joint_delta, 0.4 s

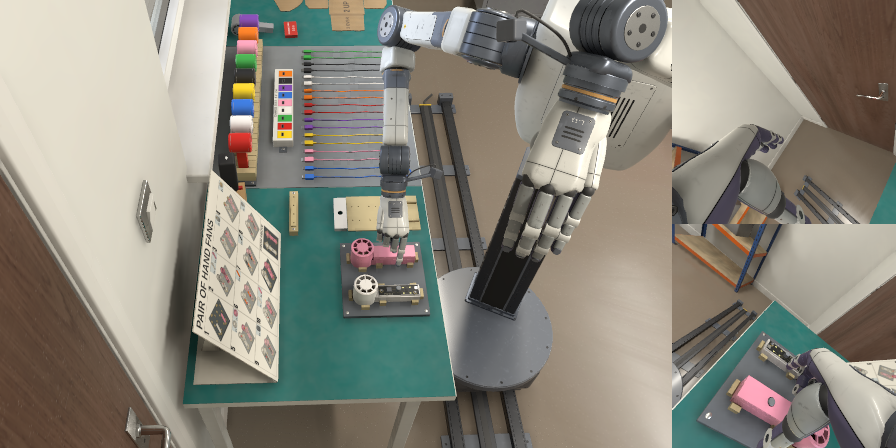R joints -52 43 -1 118 32 -21 -7, 231 -300 82, 3 1 -100, 90 43 3, 70, tips 15 -11 123, 16 105 124, 6 44 78, -10 40 66, -21 39 59. L joints 126 -3 -82 49 -95 95 -128, 597 -68 773, 0 0 -100, -100 0 0, 96, tips 15 12 123, 21 -106 124, 4 -106 125, -13 -107 122, -28 -104 102. Torso joints 876. Base. Camera 1110 -102 1342, -55 -23 -80, -41 91 2

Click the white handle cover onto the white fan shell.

R494494509501499499504494t500506501i499487502m500500496r500500500l500500500 B500500500
